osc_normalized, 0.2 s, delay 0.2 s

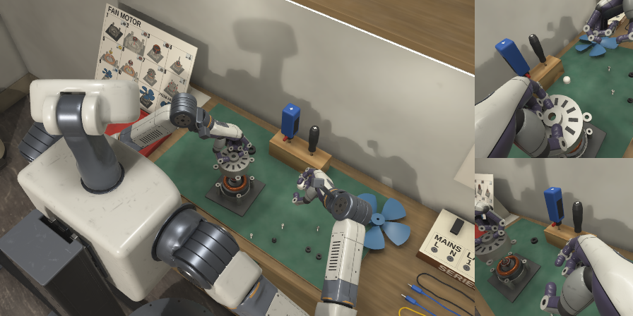R 456 -194 983, -24 66 -71, 94 34 0, 16, tips 17 26 107, 17 69 107, 6 44 74, -10 40 66, -21 39 59. L 444 5 977, -16 -30 -94, -87 49 0, 14, tips 17 -26 107, 17 -66 108, 7 -45 62, -10 -43 56, -22 -42 51. Base. Camera -198 -523 2085, 47 38 -80, 60 -80 -2

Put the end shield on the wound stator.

[0.000, 0.000, 0.000, 0.000, 0.000, 0.000, 0.67, 0.000, 0.000, 0.000, 0.000, 0.000, 0.000, 0.000, 0.000, 0.000, 0.000, 0.000, 0.000, 0.000, 0.000, 0.000, 0.000, -0.003, -0.095, 0.000, 0.000, -0.007, 0.99, 0.000, 0.000, 0.000, 0.000, 0.000, 0.000, 0.000, 0.000, 0.000, 0.000, 0.000, 0.000, 0.000, 0.000, 0.000, 0.000, 0.000, 0.000]
